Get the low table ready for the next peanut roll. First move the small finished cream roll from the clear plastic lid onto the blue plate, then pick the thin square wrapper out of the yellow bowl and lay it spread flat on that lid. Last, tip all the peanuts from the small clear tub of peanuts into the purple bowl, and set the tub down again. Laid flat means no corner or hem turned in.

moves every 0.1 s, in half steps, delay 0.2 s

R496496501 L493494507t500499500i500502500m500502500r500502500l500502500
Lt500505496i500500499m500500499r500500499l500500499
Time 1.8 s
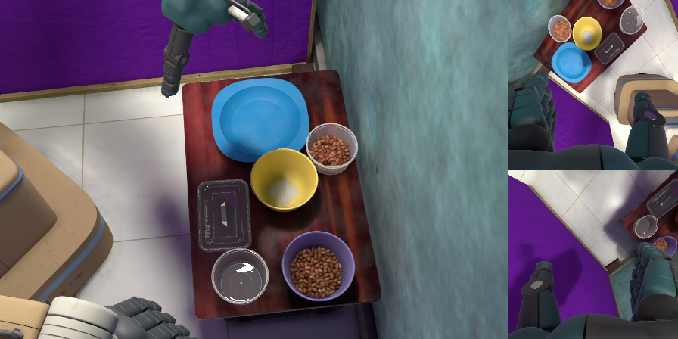C564 R452728282500600501563499577156t500404681i543593684m514593684r486593684l457593684e373682301 L476718417499600501437500423157t500597680i543407683m514407683r486407683l457407683e431629483

Lt500495501i500517505m500517505r500517505l500517505
R496496499 L495492507t500492502i500517505m500517505r500517505l500517505
Lt500488504i500517505m500517505r500517505l500517505
Lt500488503i500517503m500517503r500517503l500517503
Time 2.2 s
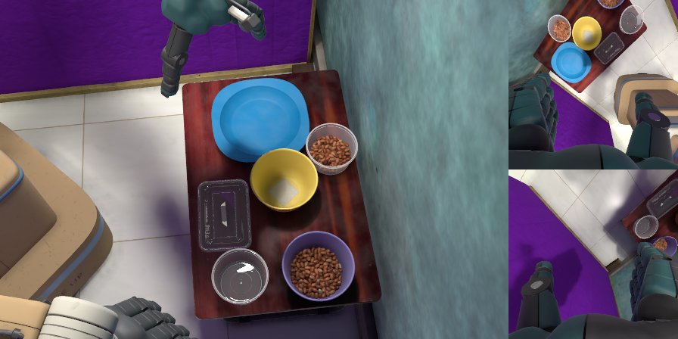C564 R452728282500600501563500577156t500404681i543593684m514593684r486593684l457593684e373681301 L476718417499600501437500423150t500594680i543419687m514419687r486419687l457419687e431630483

Lt500488503i500517503m500517503r500517503l500517503
Lt500489501i500517502m500517502r500517502l500517502
Lt500489501i500517501m500517501r500517501l500517501
Lt500490501i500518501m500518501r500518501l500518501
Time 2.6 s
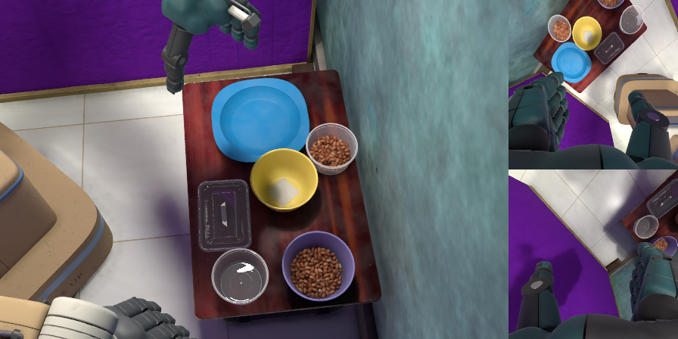C564 R452728282500600501563500577156t500404681i543593684m514593684r486593684l457593684e373681301 L476718417499600501437500423117t500582684i543439691m514439691r486439691l457439691e431630483

Lt500489500i500517500m500517500r500517500l500517500
Lt500489500i500517499m500517499r500517499l500517499
Lt500490499i500517498m500517498r500517498l500517498
Lt500490498i500517497m500517497r500517497l500517497
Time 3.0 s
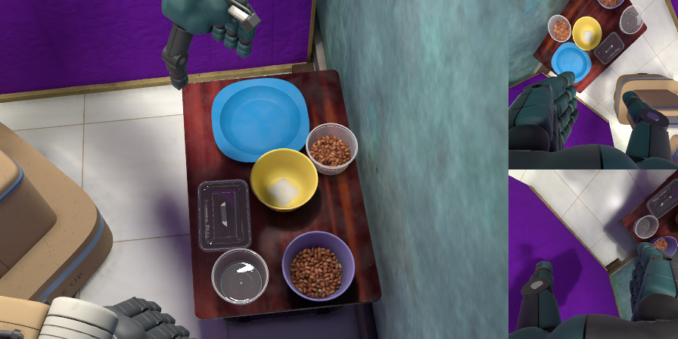C564 R452728282500600501563500577156t500404681i543593684m514593684r486593684l457593684e373681301 L476718417499600501437500423085t500570684i543459691m514459691r486459691l457459691e431630483

Lt500490498i500517497m500517497r500517497l500517497
L489496502500494500500t500490498i500517496m500517496r500517496l500517496
L479502482498474500500t500490497i500516495m500516495r500516495l500516495
L469512461498450498500t500493498i500515495m500515495r500515495l500515495
